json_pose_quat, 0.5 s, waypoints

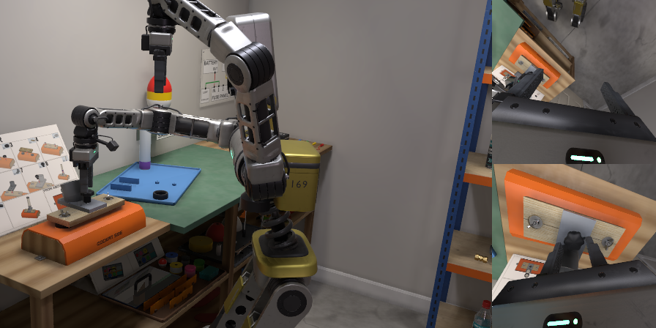R 529 -103 164, -1 0 -100, 7 100 0, 44. L 308 147 514, 0 0 -100, 0 100 0, 110. Base. Camera 241 1430 696, -11 -95 -28, -99 10 7
{"right": {"position": [0.529, -0.103, 0.164], "rotation": [0.003, -0.035, -0.999, -0.002], "gripper": 0.044}, "left": {"position": [0.308, 0.147, 0.514], "rotation": [0.000, 0.000, -1.000, 0.001], "gripper": 0.110}, "base": [0.000, 0.000, 0.000]}

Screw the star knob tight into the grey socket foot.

{"right": {"position": [0.529, -0.102, 0.155], "rotation": [0.003, 0.103, -0.995, -0.002]}}
